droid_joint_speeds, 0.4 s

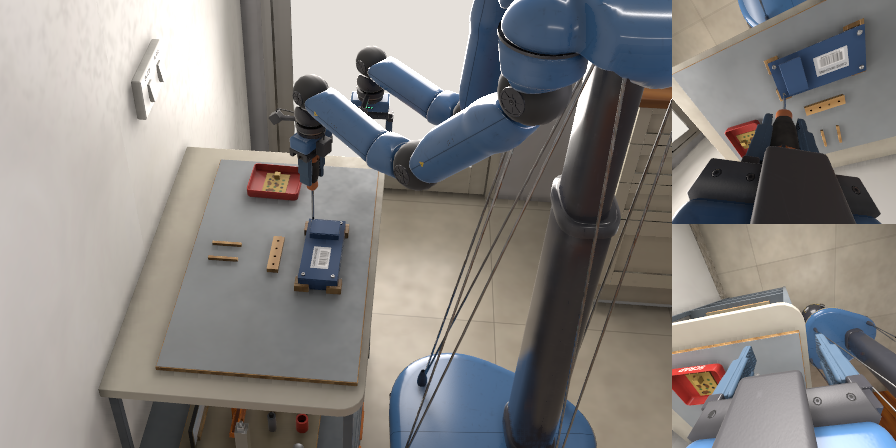R joints 46 -4 100 0 -96 49, 312 -453 101, 0 0 -100, -100 8 0, 86. L joints -48 33 65 0 -97 -169, 448 -189 189, 0 0 -100, 59 81 0, 33. Torso joints 829. Base. Camera 376 1392 1468, 1 -74 -67, -100 -1 0

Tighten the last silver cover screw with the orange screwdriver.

[0.00, 0.00, 0.00, 0.00, 0.00, 0.00, 0.08, 0.00, 0.00, 0.04, 0.00, -0.03, 1.57, 1.00, 0.000, 0.000, 0.000, 0.000]
